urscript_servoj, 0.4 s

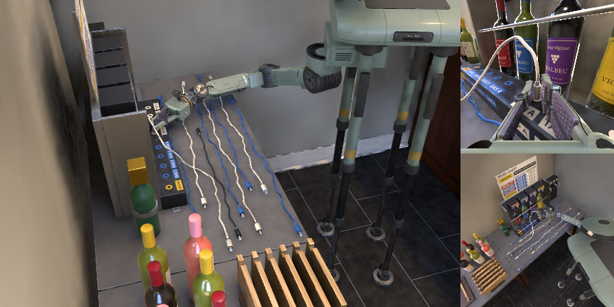R joints 59 64 -87 104 -64 20 -51, 840 168 867, 53 85 -7, 85 -53 2, 14. Torso joints 581. Base. Camera 381 1641 1924, 10 -78 -62, -99 -10 -3
servoj([1.0220, 1.1254, -1.5174, 1.8146, -1.1122, 0.3464, -0.8890])
rq_move(226)
set_torso([0.581])
set_base([0.000, 0.000, 0.0000])

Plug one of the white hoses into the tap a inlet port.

servoj([1.0229, 1.1233, -1.5181, 1.8144, -1.1134, 0.3456, -0.8915])
rq_move(198)
set_base([0.000, 0.000, 0.0002])
